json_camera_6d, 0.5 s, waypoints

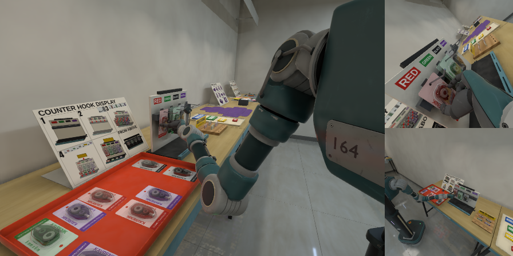R -131 -22 933, -90 -7 42, 42 -24 87, 28, tips 14 20 124, 15 79 126, 6 45 63, -10 43 56, -22 42 51. Base. Camera 400, 2 -96 -28
{"arm": {"position": [-0.131, -0.022, 0.933], "rotation": [-0.044, -0.968, -0.249, 0.425, -0.243, 0.872], "gripper": 0.028, "thumb": [0.014, 0.020, 0.124], "index": [0.015, 0.079, 0.126], "middle": [0.006, 0.045, 0.063], "ring": [-0.010, 0.043, 0.056], "little": [-0.022, 0.042, 0.051]}, "base": [0.000, 0.000, 0.000]}

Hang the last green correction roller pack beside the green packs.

{"arm": {"position": [-0.131, -0.022, 0.933], "rotation": [-0.043, -0.968, -0.248, 0.425, -0.243, 0.872], "gripper": 0.031, "thumb": [0.015, 0.015, 0.124], "index": [0.015, 0.078, 0.126], "middle": [0.006, 0.044, 0.073], "ring": [-0.010, 0.039, 0.063], "little": [-0.021, 0.039, 0.057]}, "base": [0.000, 0.000, 0.000]}
